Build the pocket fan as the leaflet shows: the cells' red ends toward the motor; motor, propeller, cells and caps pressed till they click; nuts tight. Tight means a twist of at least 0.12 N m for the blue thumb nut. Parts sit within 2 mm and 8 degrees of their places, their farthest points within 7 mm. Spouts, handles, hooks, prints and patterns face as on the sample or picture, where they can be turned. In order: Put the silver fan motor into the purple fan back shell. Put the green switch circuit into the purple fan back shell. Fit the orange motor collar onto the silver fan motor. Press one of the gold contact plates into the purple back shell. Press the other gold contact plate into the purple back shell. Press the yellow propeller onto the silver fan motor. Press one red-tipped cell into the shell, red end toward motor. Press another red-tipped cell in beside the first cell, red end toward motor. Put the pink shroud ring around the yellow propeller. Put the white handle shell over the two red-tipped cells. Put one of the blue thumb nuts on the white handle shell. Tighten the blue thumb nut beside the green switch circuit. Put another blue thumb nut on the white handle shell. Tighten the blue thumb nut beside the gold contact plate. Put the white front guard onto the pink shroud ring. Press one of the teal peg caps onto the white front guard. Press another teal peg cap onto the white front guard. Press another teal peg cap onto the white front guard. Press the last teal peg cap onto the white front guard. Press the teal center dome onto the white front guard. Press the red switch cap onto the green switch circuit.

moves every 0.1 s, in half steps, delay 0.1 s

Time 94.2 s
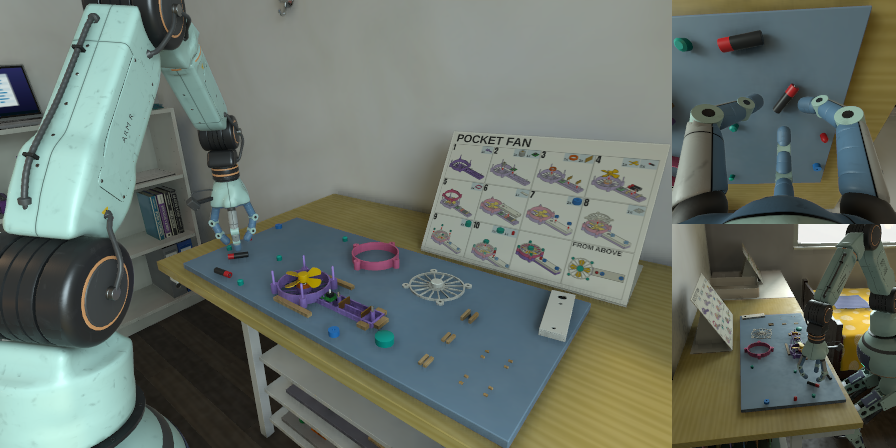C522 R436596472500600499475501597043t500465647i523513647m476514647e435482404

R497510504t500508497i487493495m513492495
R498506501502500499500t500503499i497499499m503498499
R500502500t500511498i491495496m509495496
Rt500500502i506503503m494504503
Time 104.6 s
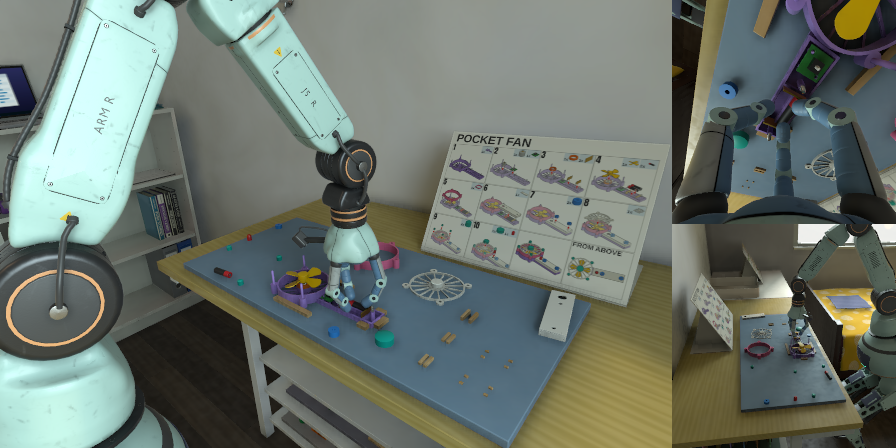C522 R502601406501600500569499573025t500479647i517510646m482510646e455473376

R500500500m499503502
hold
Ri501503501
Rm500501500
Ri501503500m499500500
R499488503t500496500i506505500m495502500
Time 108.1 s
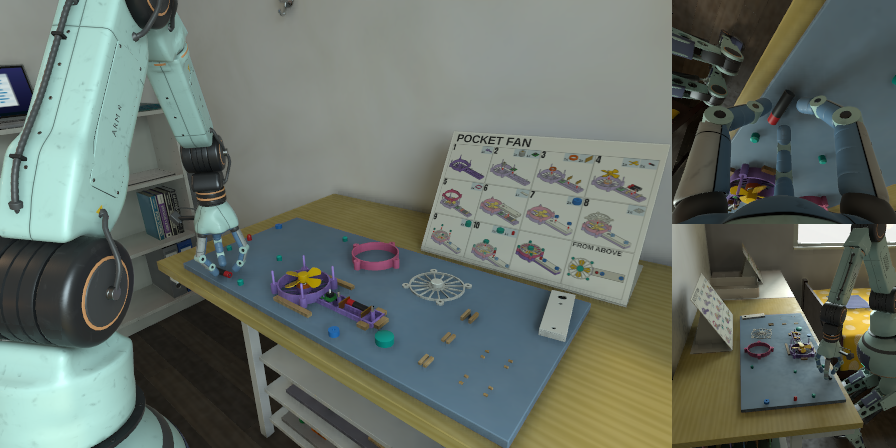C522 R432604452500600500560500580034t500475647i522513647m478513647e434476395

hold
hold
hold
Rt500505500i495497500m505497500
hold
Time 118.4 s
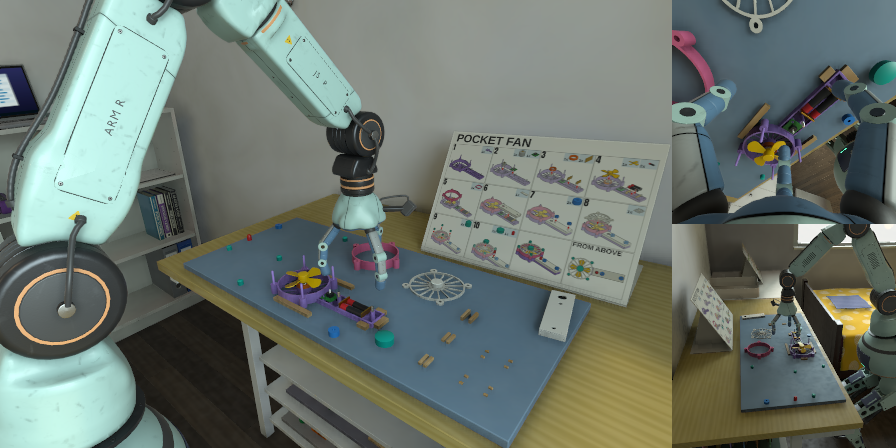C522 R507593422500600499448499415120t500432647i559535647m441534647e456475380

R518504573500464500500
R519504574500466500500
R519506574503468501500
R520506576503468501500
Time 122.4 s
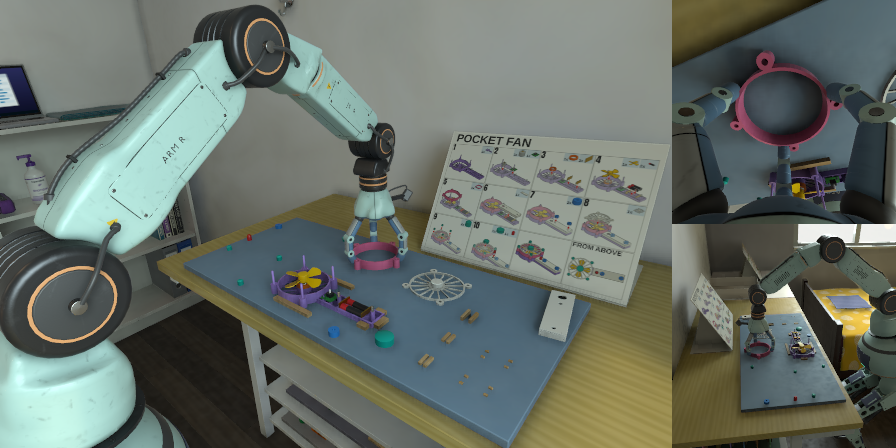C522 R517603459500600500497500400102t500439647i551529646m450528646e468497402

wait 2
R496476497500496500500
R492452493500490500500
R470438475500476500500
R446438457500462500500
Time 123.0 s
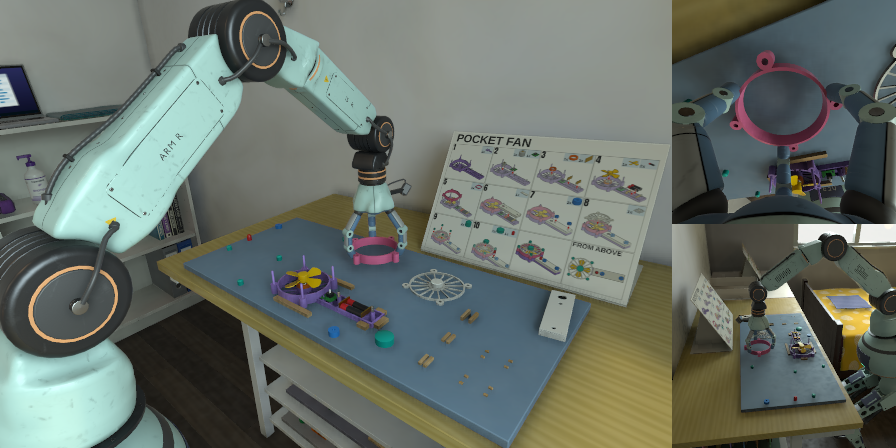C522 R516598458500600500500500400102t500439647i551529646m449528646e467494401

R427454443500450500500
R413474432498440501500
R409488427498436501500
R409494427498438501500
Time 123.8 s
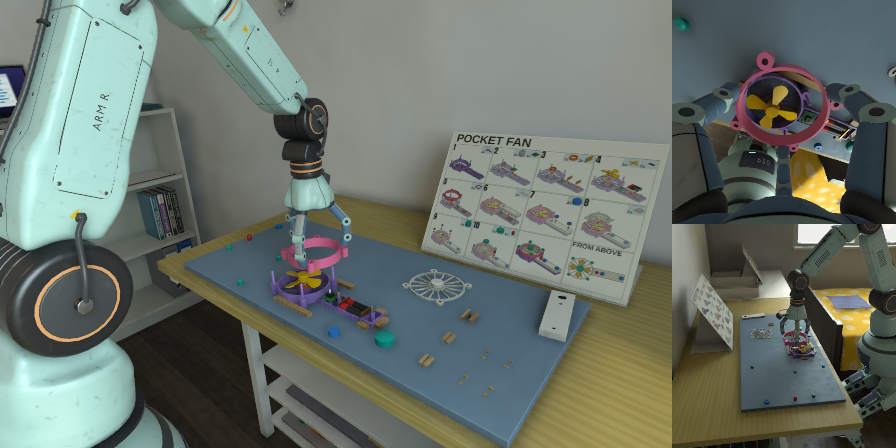C522 R483587432501600500569500427102t500439647i551529646m450529646e445470377

R483508486
R494510497
hold
R500502500
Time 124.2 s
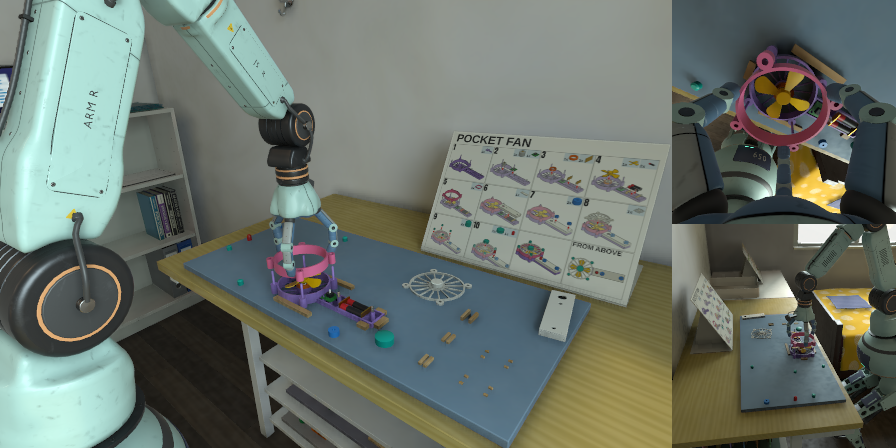C522 R478589429500600500573500432102t500439647i551529646m450529646e443468375

hold
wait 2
R501504502
R503506501i484490499
R503506501
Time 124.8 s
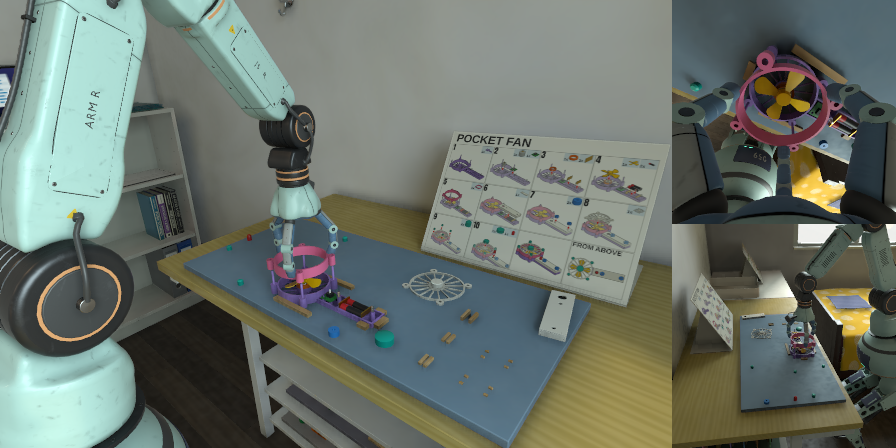C522 R478590429500600500573500432102t500439647i551529646m450529646e443469376

R500506500
R500506500
R500506500
R500506500
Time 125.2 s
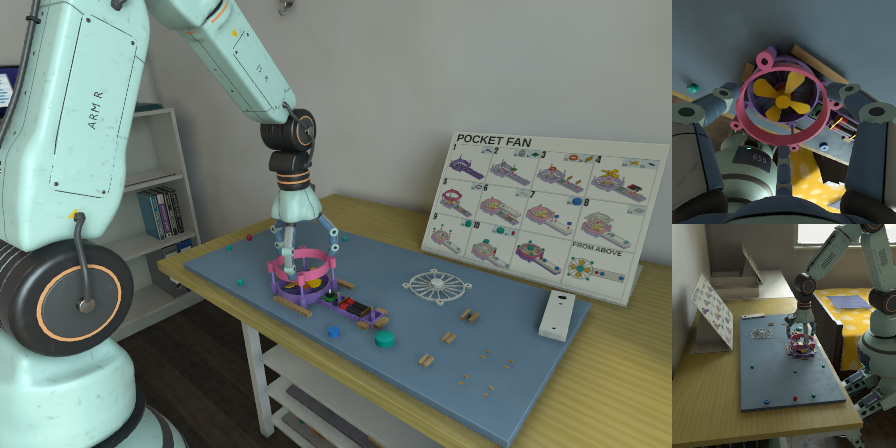C522 R478591429500600500573500432102t500439647i551529646m450529646e444469377

R500506500
R500504500
hold
hold
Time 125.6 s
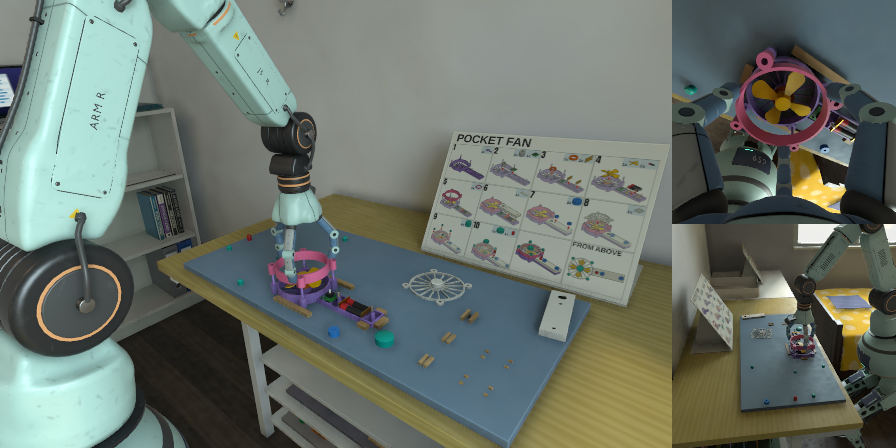C522 R478592429500600500573500432102t500439647i551529646m450529646e444469377

R500506500
R500514500i483492500m516492500
R500520500
R500520500
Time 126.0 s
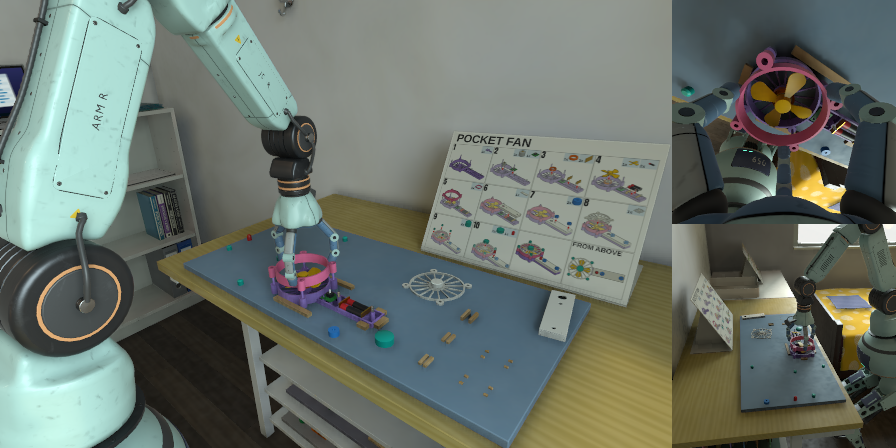C522 R478594429500600500573500432102t500439647i551529646m450529646e445470378

R500516500
R500514500
R500512500
R500508500
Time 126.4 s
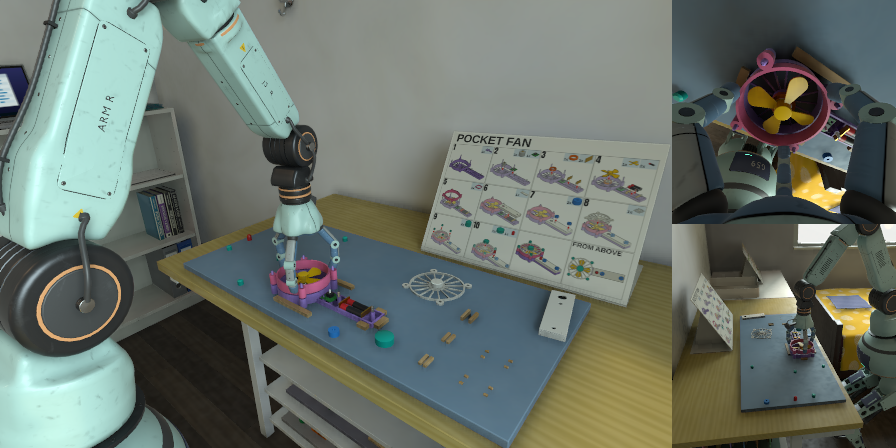C522 R478598429500600500573500432102t500439647i551529647m450529647e446471380

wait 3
Rt500506500i491495500m508496500
Rt500501500i500500501m500500501
Rt500498500i502501500m498501500
Rt500496500i503502500m497502500
Rt500492500i507504500m492505500
Ri508505500m492505500
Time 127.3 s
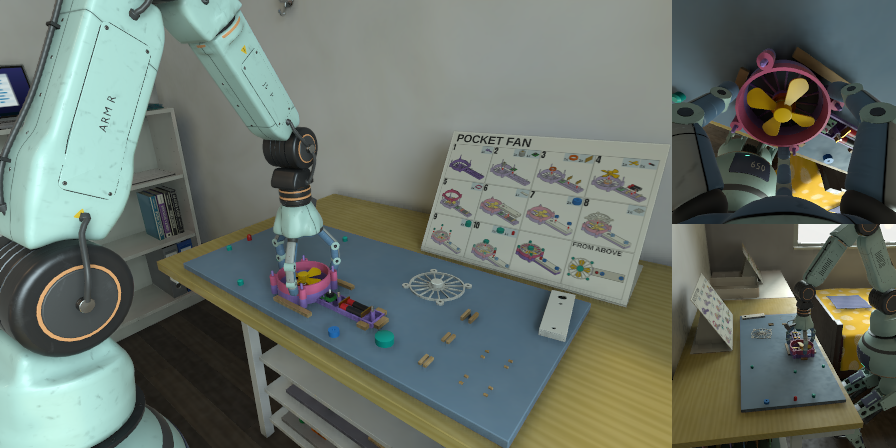C522 R478599429500600500573500432109t500436647i554531647m447530647e447472381

Rt500497500i505503500m495503500
Ri501501500
hold
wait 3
R500494500
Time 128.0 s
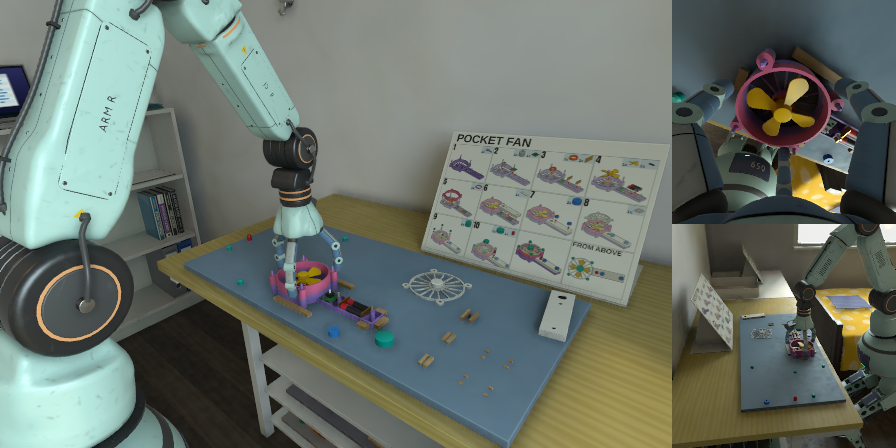C522 R478599429500600500573500432121t500431647i560534647m441534647e447472381

R500484500
R499480498
R500480500
R500486500
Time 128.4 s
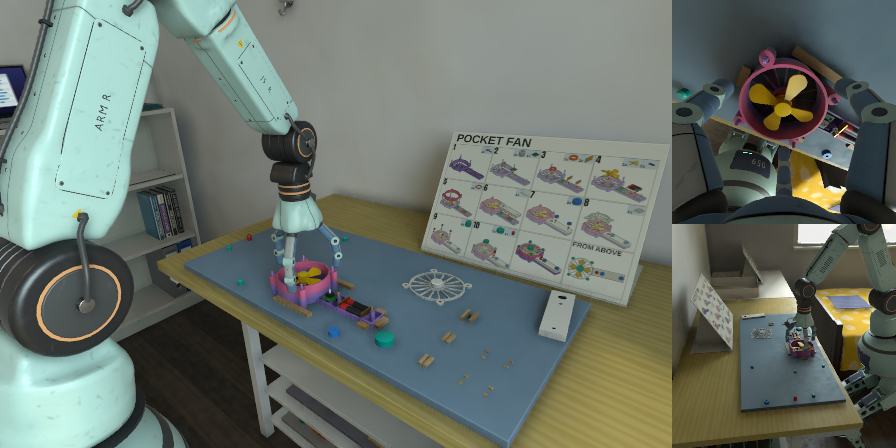C522 R478595429500600500573500432121t500431647i560534647m441534647e446470379

R500494500
hold
hold
R508478498t500513500i490495500m509494500
R519458494
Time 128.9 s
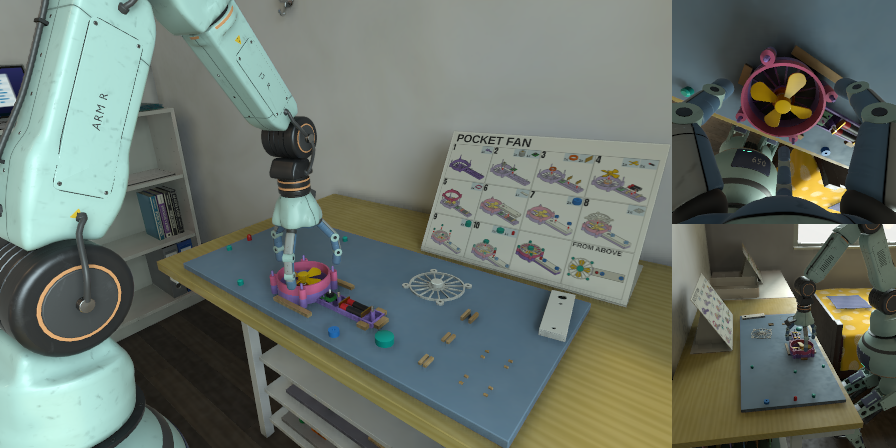C522 R478594429500600500573500432121t500431647i560534647m441534647e445470378

R553462484500498500500i491495500m509495500
R587478474500496500500t500504500i491494500m509495500
R609494469500496500500t500503500i490494500m510495500
R612506467500496500500t500504500i490494500m510495500
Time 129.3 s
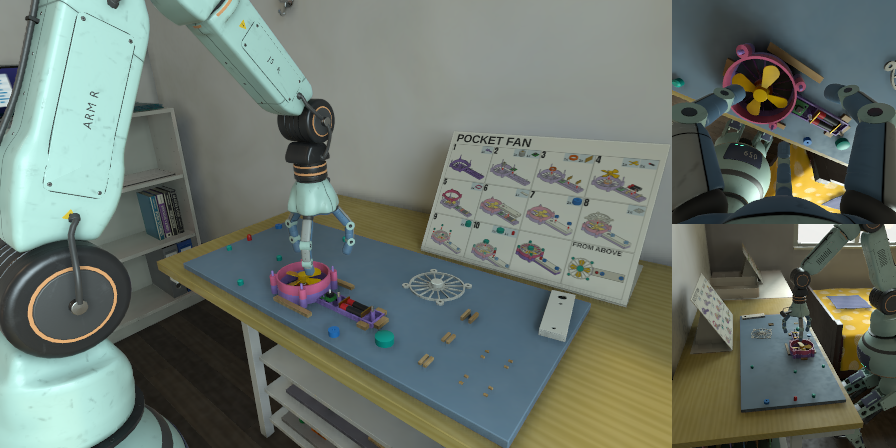C522 R489587425499600500574501433096t500444647i549528647m451528647e446469375

R614512466499496498500t500507500i491495500m509495500
R614512466499496498500t500508500i496498500m504497500
R614512466499494498500t500509500i497498500m503498500
R612512467499494498500t500505499i492495498m508495498
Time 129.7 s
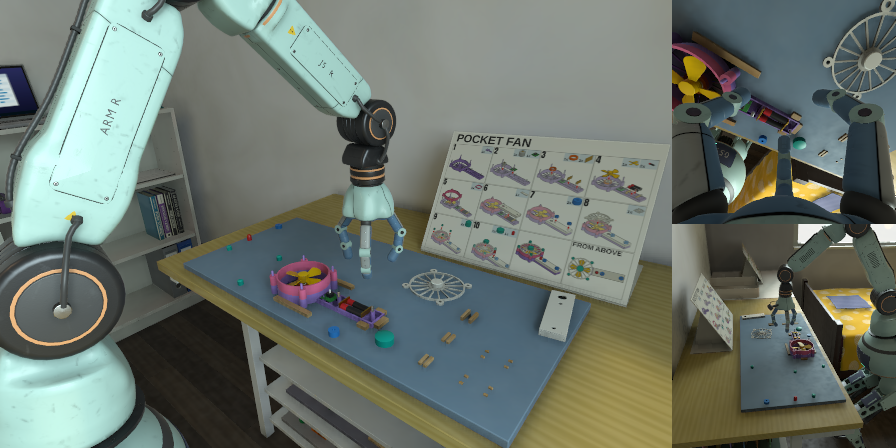C522 R511588419499600500576501435077t500450647i539522647m461523647e457474378

R610512468499494498500t500504500i499499500m501499500
R614512466501494497500t500507499i491495498m509495498
R614512466501494497500t500501501i503502501m497502501
R614512466499496498500m497502500
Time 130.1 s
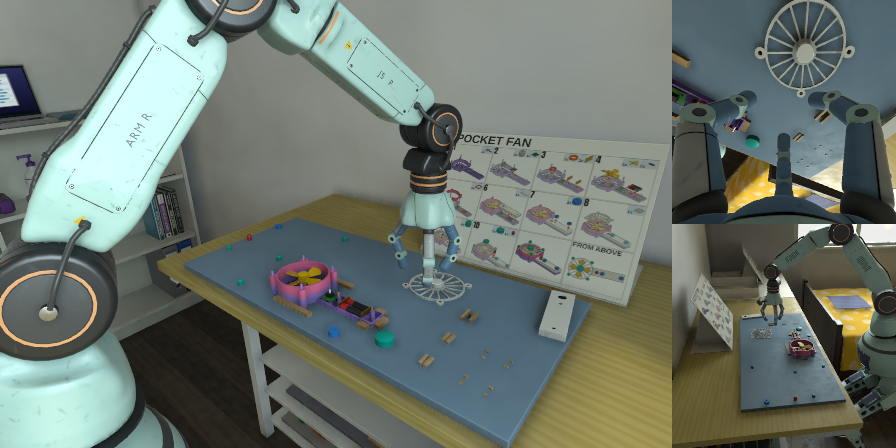C522 R538591410499600500579501439063t500458646i534519646m466519646e472483379

R612512467499496498500i505503501
R610512468499494498500t500499500
R610512468
R612514467501496497500
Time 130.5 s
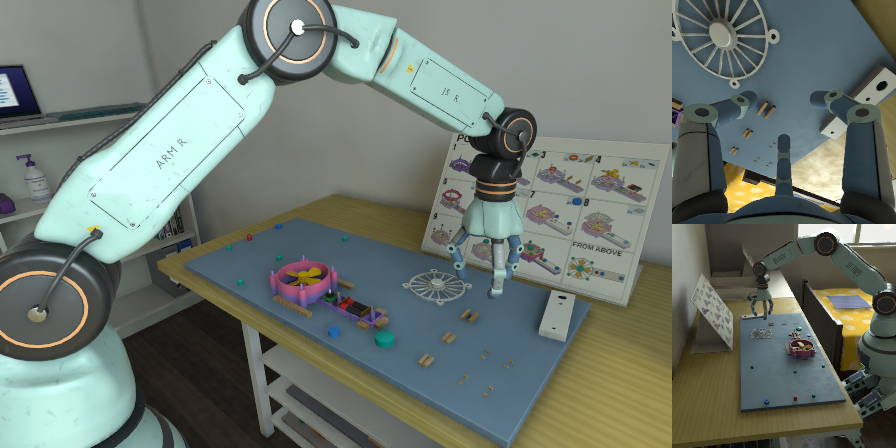C522 R560593403499600500581501441068t500458647i536521647m464521646e488497378

R602514470501496497500
R588512473
R564510483
R540510489501498497500
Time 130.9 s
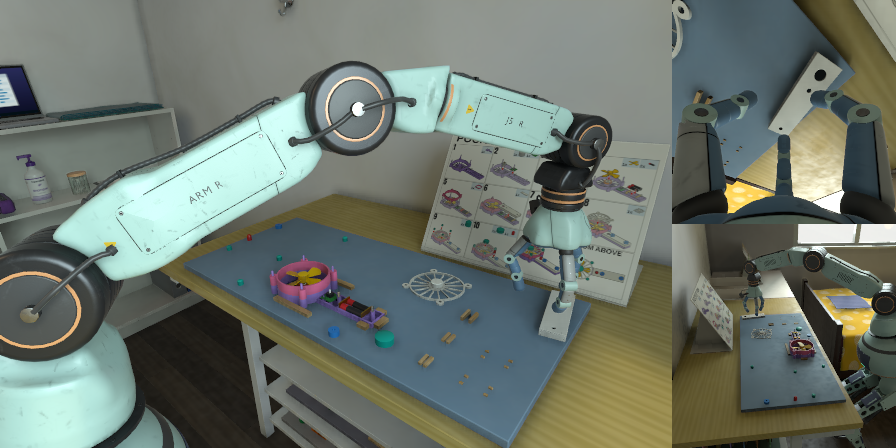C522 R585596395499600500583501444068t500458647i536521647m463521646e503519374

R520510495
R509510500
R503506501
hold
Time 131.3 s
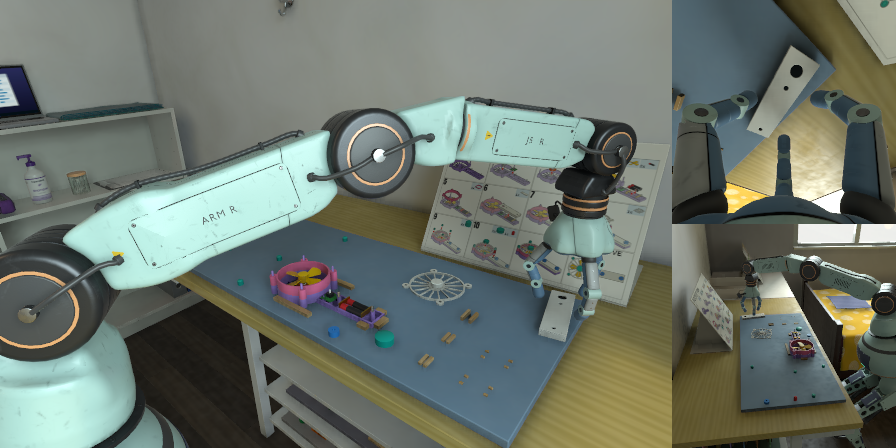C522 R590598394500600500583500445069t500458647i537521647m463521646e507529373

hold
hold
hold
R499512498
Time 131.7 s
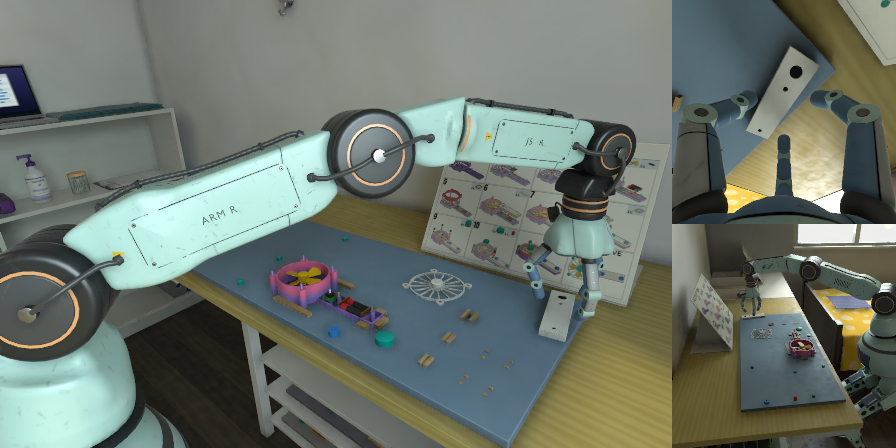C522 R590598394500600500583500444069t500458647i537521647m463521646e507529373

R496524497500502500500
R496524497
R499518498
R500512500
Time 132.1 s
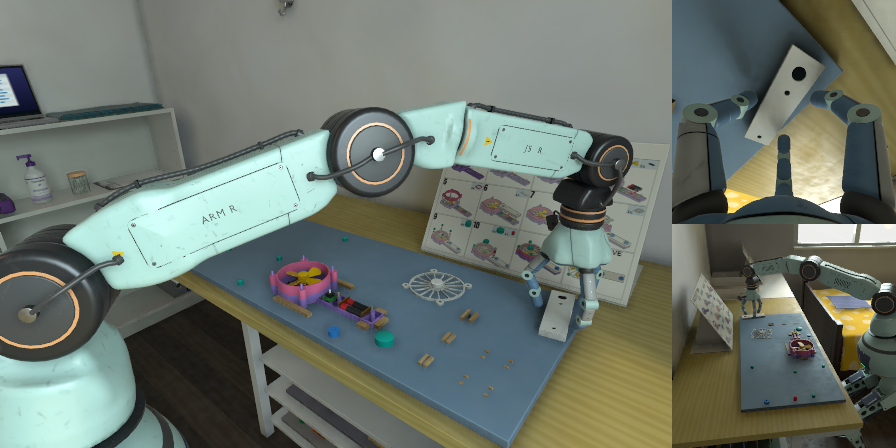C522 R590603393500600500583500444069t500458647i537521647m463521646e506528373

R500510500
hold
hold
hold
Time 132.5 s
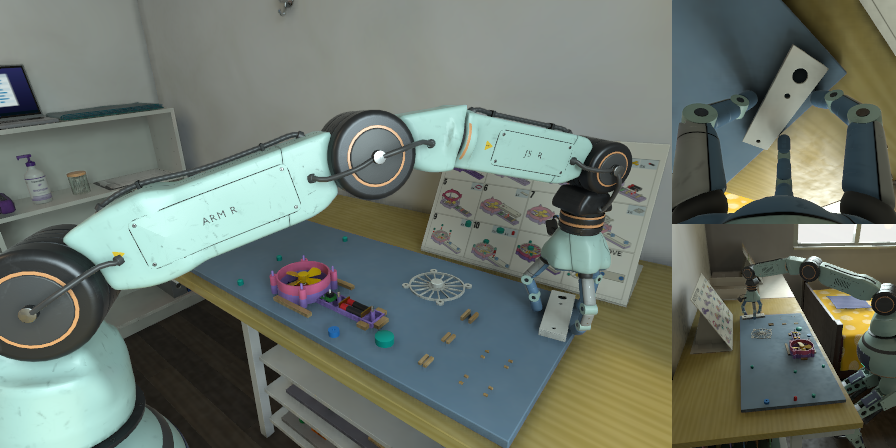C522 R590604393500600500583500444069t500458647i537521647m463521646e507529373

Rt500506501i496498500m504498500
hold
Rt500506501
Rt500507500
Rt500508500
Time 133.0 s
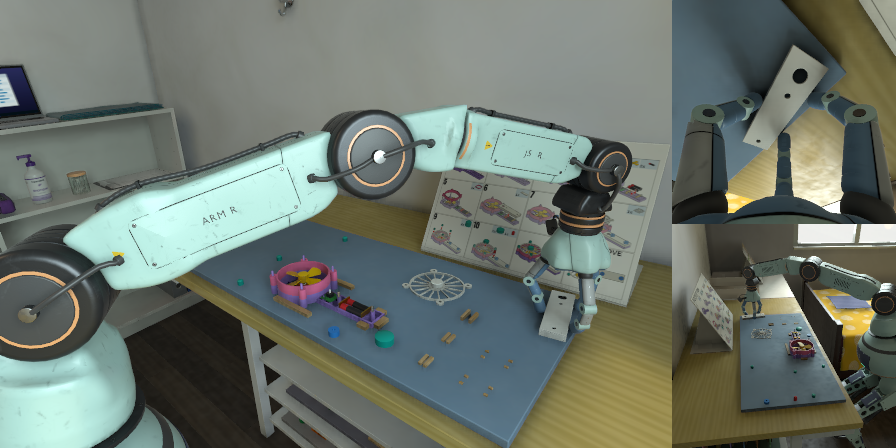C522 R590604393500600500583500444059t500464648i533519647m467519646e507529373

Rt500508499
Rt500508499
Rt500510498i499498499m501497500
Rt500510497i499496499m501496500
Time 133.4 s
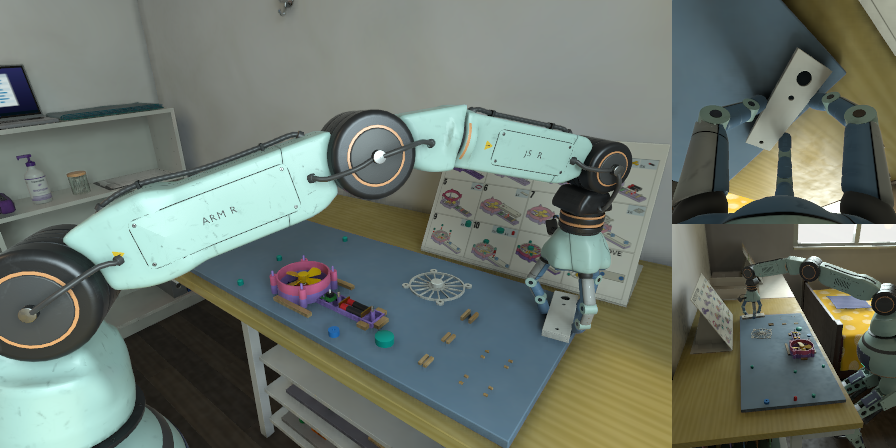C522 R590604393500600500583500444056t500469648i533520647m467521646e507529373

Rt500511497i499494499m502494501
Rt500512496i499493499m501493501
Rt500512496i498492499m502492500
R498498501
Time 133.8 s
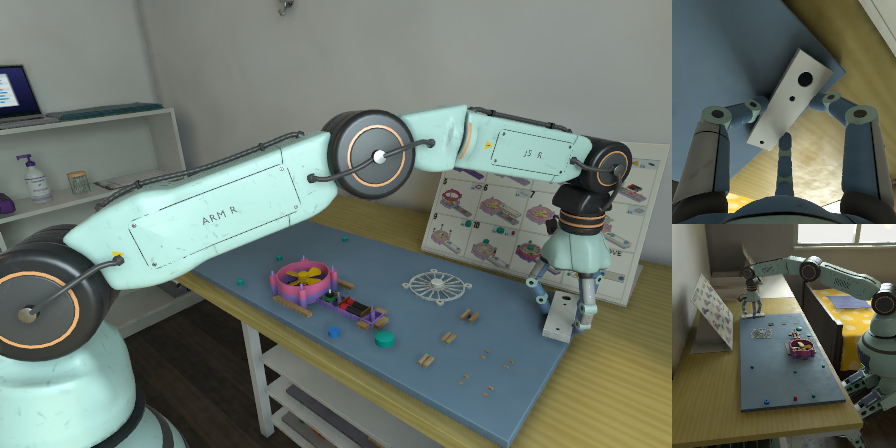C522 R590604393500600500583500444055t500471648i533521647m467521648e507529373

R486482503500496500500
R469464506500490500500
R433462512500478500500
R401474516500464500500
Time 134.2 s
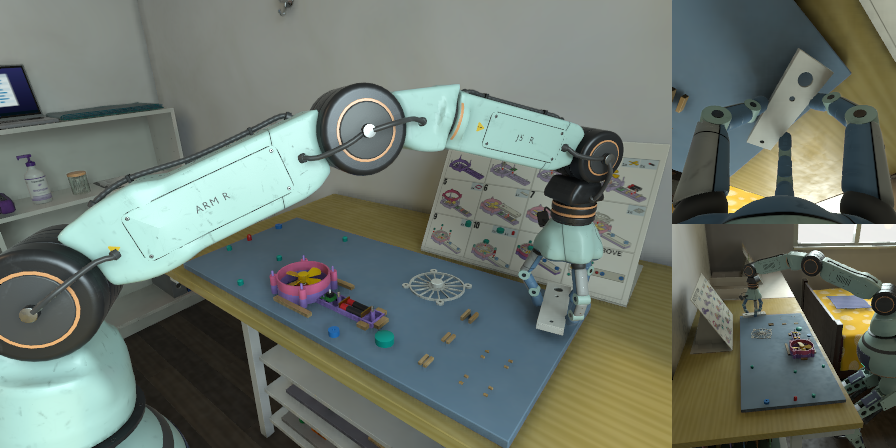C522 R587600394500600500585500447055t500471648i533521647m467521648e504522373

R380482519500450500500
R375488518498440501500
R373492519498434501500
R373492519499432503500
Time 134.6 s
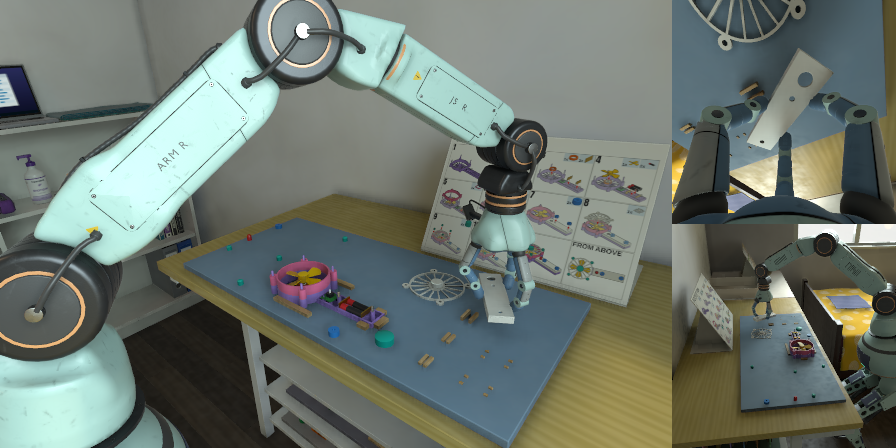C522 R559596399501600500599499486055t500472648i533521647m467521648e487496376

R373492519499430503500
R374492520499430503500
R372492521499432503500
R376492519499438503500
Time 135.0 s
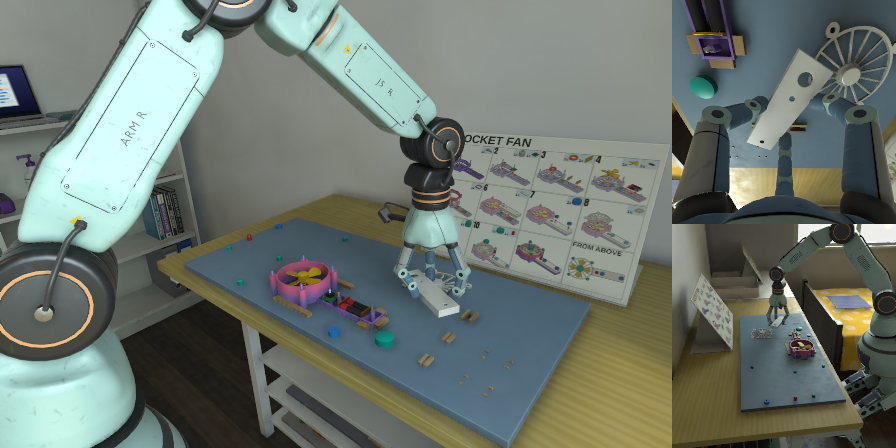C522 R535595403501600500595499532055t500472648i533521647m467521648e470481377

R380492519499446503500
R391494518499456503500
R416498513499470503500
R443502509501484502500
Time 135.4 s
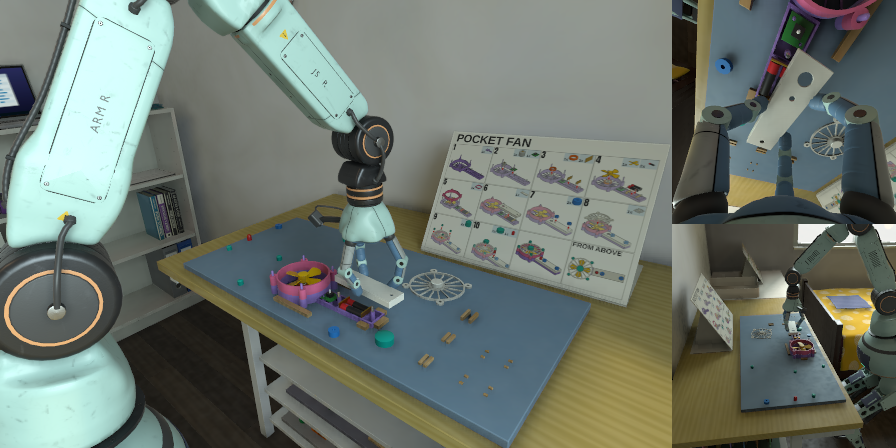C522 R507593408501600500572500570055t500472648i533521647m467521648e454472374

R472508504501494502500
R490510503
R498508501
hold
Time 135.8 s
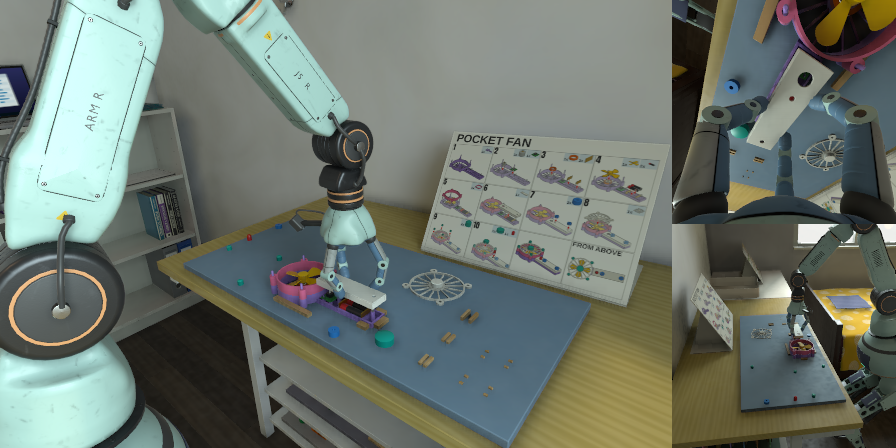C522 R501595409500600500569500573055t500472648i533521647m467521648e451470374

R500500500
hold
hold
R501506502
R500514504497498499500
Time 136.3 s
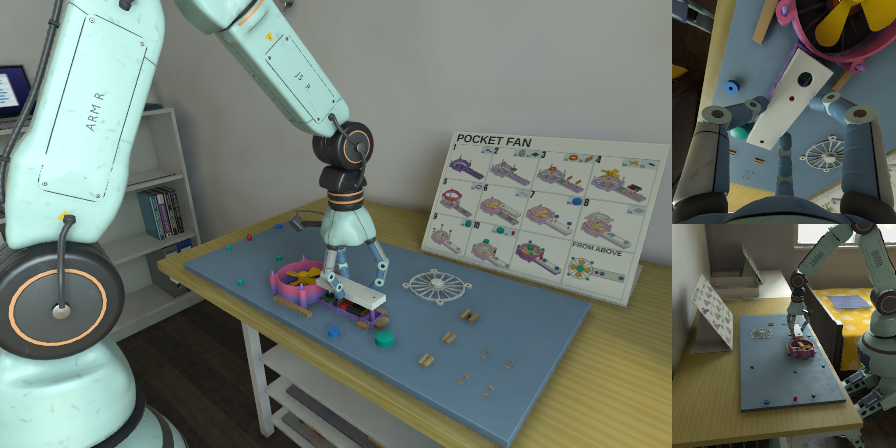C522 R501595409500600500569500573055t500472648i533521647m467521648e451471374

R498516505
R497514504
R498510501
R498506501
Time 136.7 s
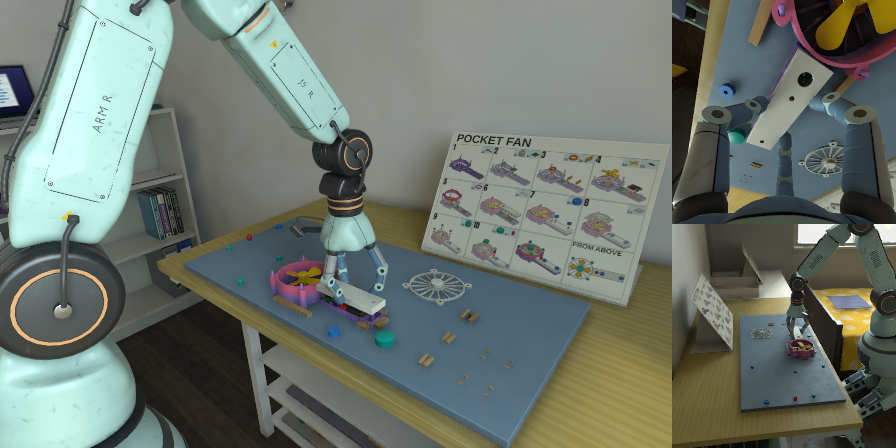C522 R501598410500600499568501573055t500472648i533521647m467521648e453472376

R498506501
R500506500
R500506500
R500506500
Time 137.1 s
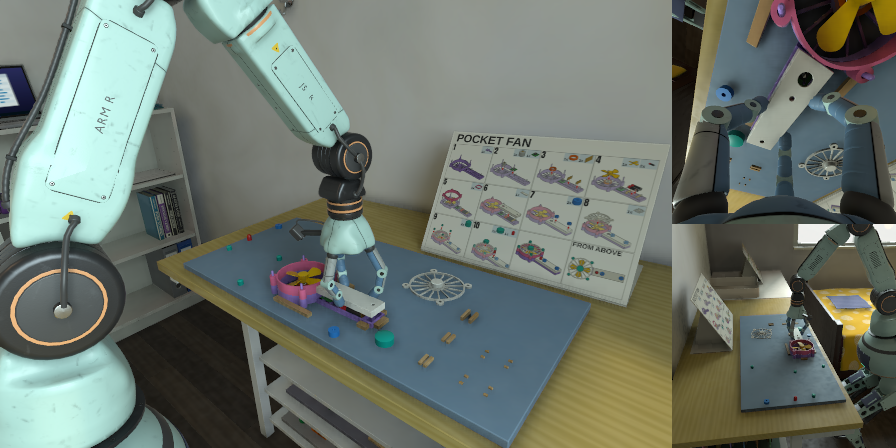C522 R501599410500600499568501573055t500472648i533521647m467521648e454472376

hold
R500502500
hold
hold
R500504500
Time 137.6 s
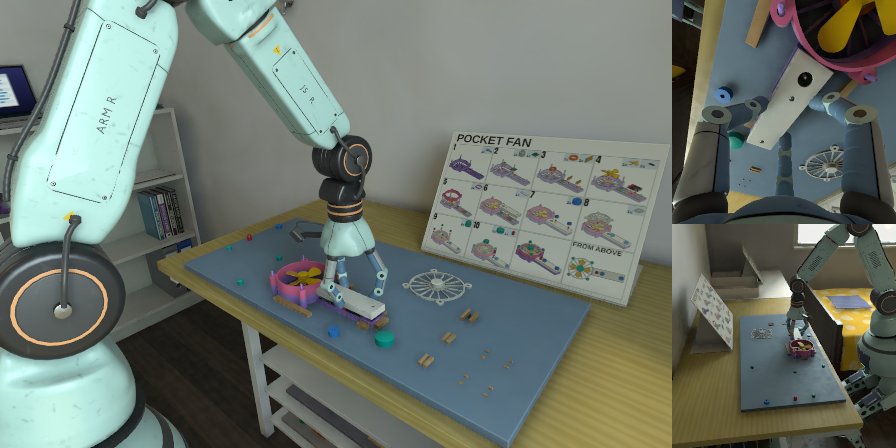C522 R501600410500600499568501573055t500471648i533521647m467521648e454473377

R500510500
R500512500
R500508500
R500504500
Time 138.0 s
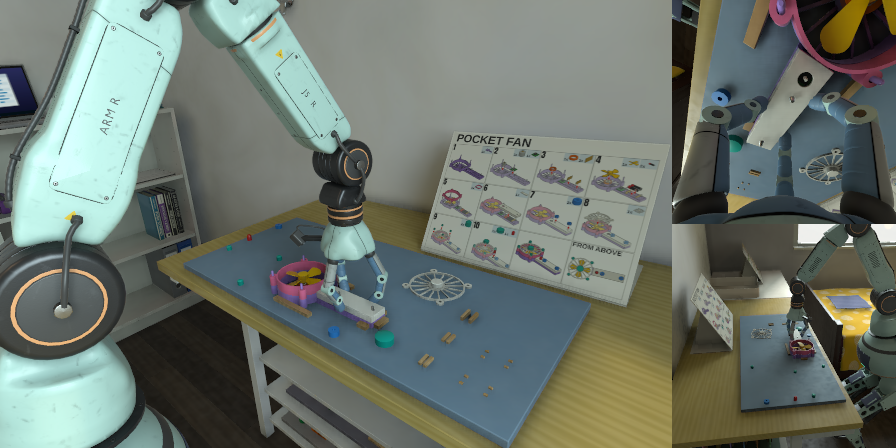C522 R501602410500600499568501573055t500471648i533521647m467521648e455473378

hold
R500502500
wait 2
Rt500506498i500499500m501496500
Rt500499500i499500500m501500500
R500500500t500498500i502501500m498501500
Rt500496500i504502500m496502500
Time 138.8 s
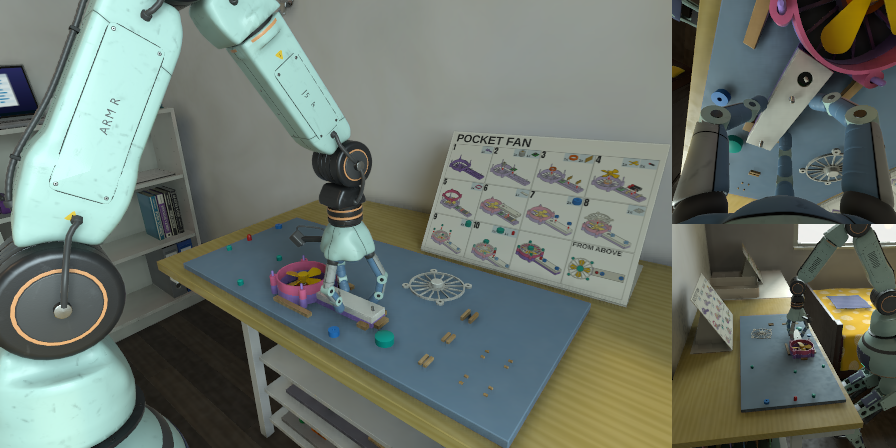C522 R501602410501600499568500573056t500470648i532521647m467521648e455473378

Rt500488499i508503500m492503499
Rm494501499
Rt500494499i503500500m499499499
Ri498497500m504497499
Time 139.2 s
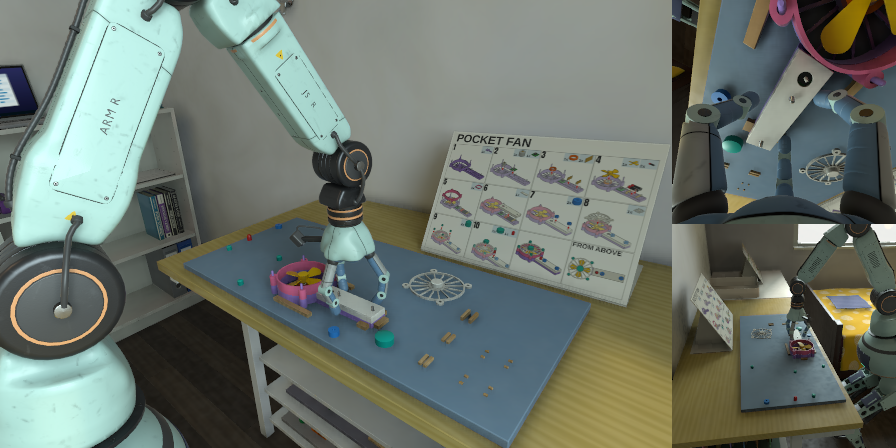C522 R501602410500600499568501573072t500459647i539524647m461523647e455473378

Rt500501500i495496500
Rt500501500m503498500
hold
Ri497498500
Rm501499500
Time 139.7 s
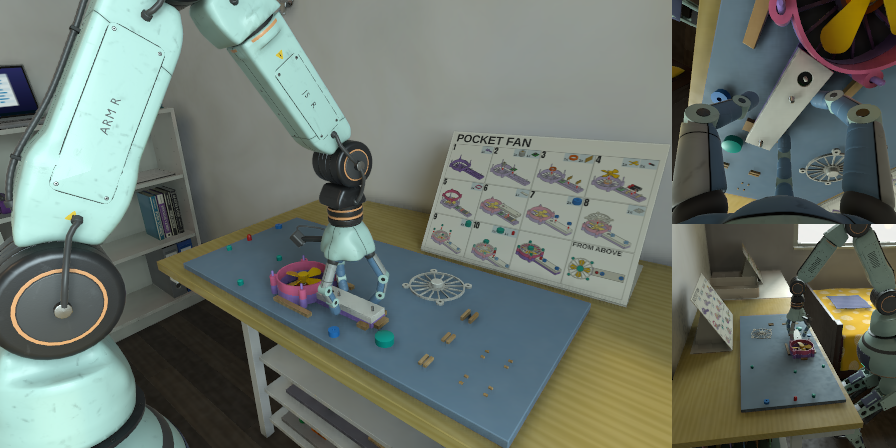C522 R501602410500600499568500573066t500460647i535521647m465521647e455473378

Ri497497500m501498500
R500496500
R500486500
R499480498i498497499m502498500
R499478498i499498499
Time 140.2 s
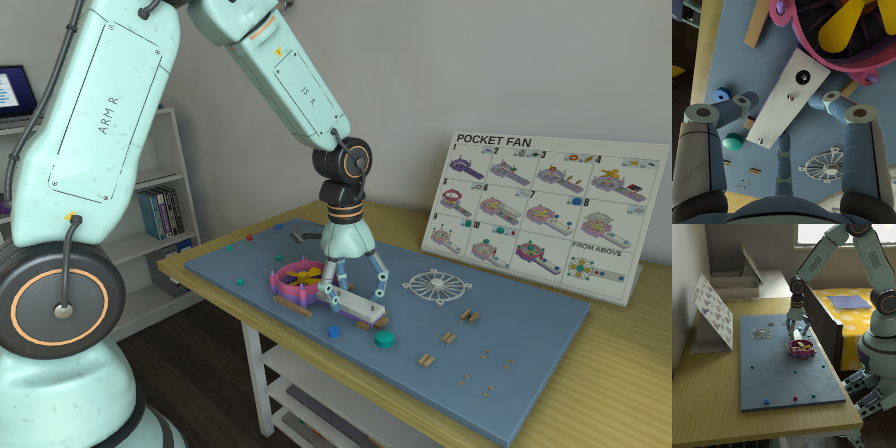C522 R501600410500600499568501573064t500460647i534520647m465520647e455473377

R500486500m501500500
R501494502i501501500m500501500
Rm499501500
hold
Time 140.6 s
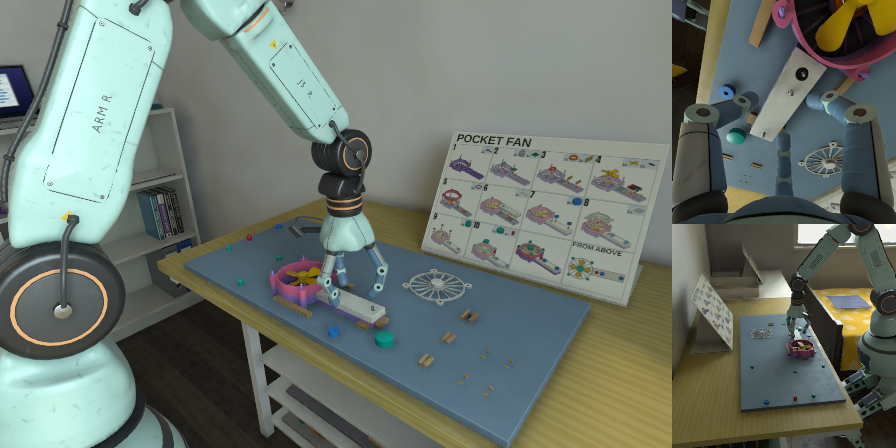C522 R501598410500600499568501573062t500460647i533519646m466520647e453472376

hold
R496486489500494500500t500512500i490495501m511494500
R490474474500482500500m511494500
R482480455500454500500t500513500i490494500m511494500
R477492442500428500500t500504498i495497498m505497498
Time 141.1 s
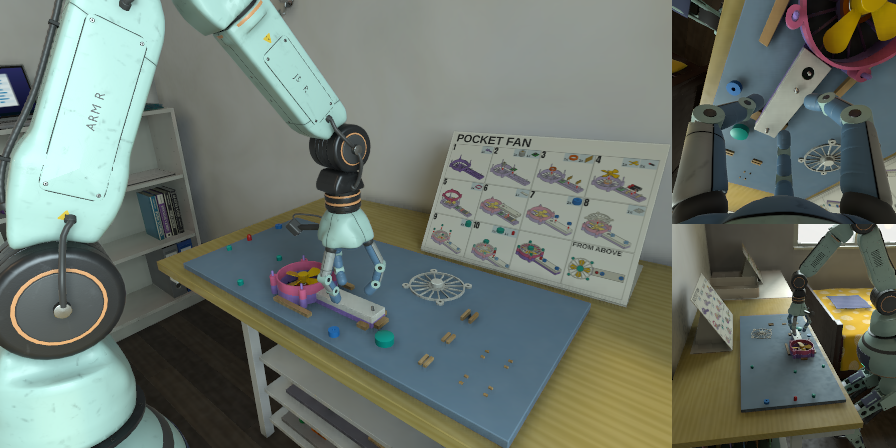C522 R500595407501600499563500578047t500468647i528516647m473516647e450470373

R475502439501418502500t500511496i487492494m513492494
R477508442501420502500t500504499i495497498m505497498
R484516459498442501500t500511497i487493495m512493495
R491520475498470501500t500497502i504502503m496502503
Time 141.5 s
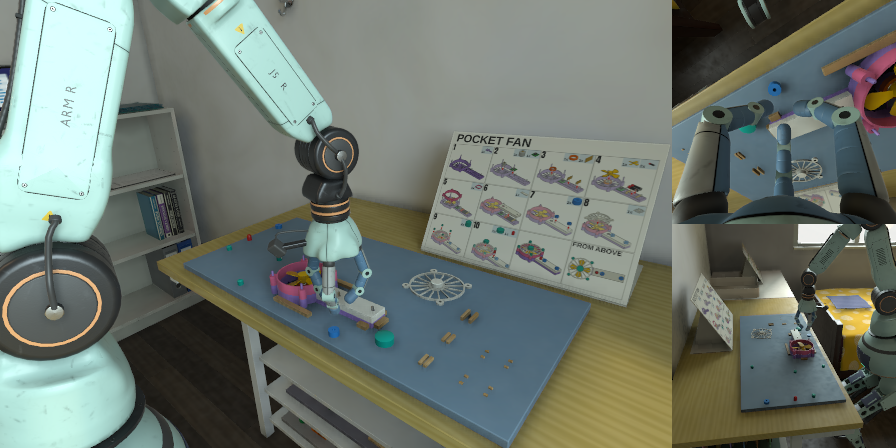C522 R494595395500600501512499599023t500479644i517509643m484510643e445467368

R496518489500488500500t500503500i496498500m503498500
R498512497t500494503i507504504m493504504
R500506500i505503502
hold
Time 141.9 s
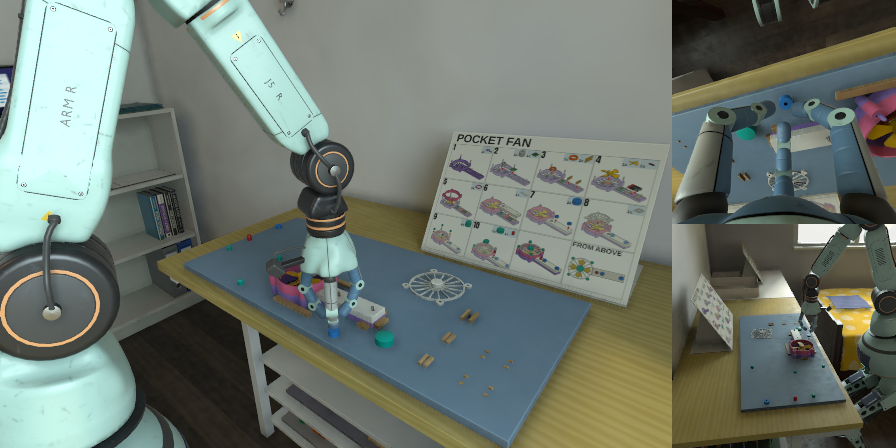C522 R493599391500600500498500600021t500480645i515509645m484509645e446467368

hold
hold
hold
R498516501
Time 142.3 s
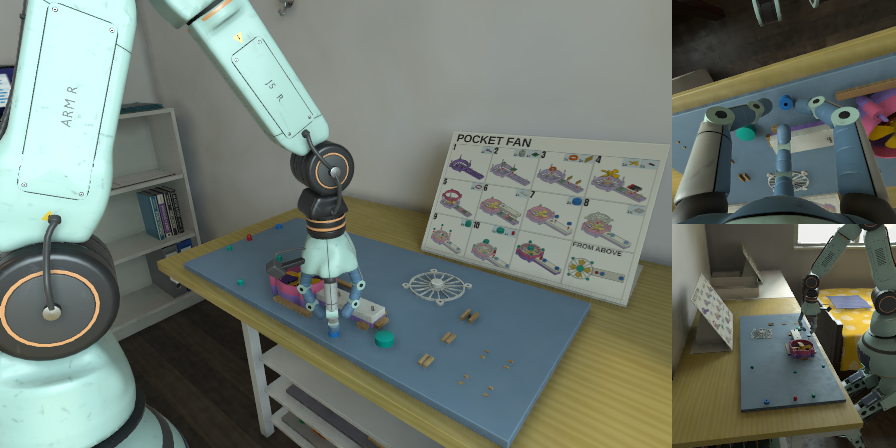C522 R493599391500600500498500600031t500476647i520512646m480512647e446467368

R497530502
R498528501
R500518500
R500514500
